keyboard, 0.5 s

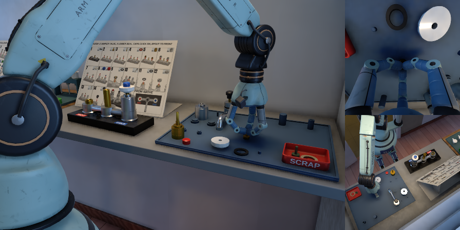R 201 282 653, 0 100 1, -50 -1 87, 2, tips 0 -8 132, 7 4 132, -9 5 132. Base. Camera 308, -1 32 95, 100 2 0

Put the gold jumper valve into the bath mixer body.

> a33 r48 w8 x2
